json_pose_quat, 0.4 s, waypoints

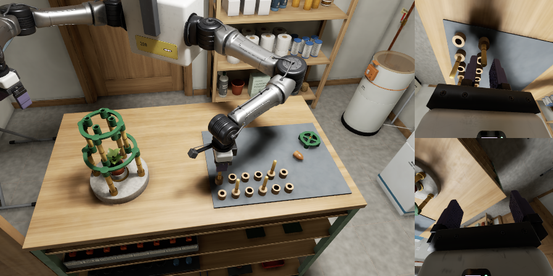R 620 -234 281, 0 0 -100, 0 -100 0, 94. L 465 464 118, 0 0 -100, -86 -52 0, 27. Base. Camera 1030 642 882, -63 -26 -73, -40 92 2
{"right": {"position": [0.620, -0.234, 0.281], "rotation": [0.000, -1.000, 0.000, 0.000], "gripper": 0.094}, "left": {"position": [0.465, 0.464, 0.118], "rotation": [0.001, -0.871, 0.491, 0.002], "gripper": 0.027}, "base": [0.000, 0.000, 0.000]}

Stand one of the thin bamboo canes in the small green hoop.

{"right": {"position": [0.619, -0.234, 0.281]}, "left": {"position": [0.464, 0.463, 0.089]}}
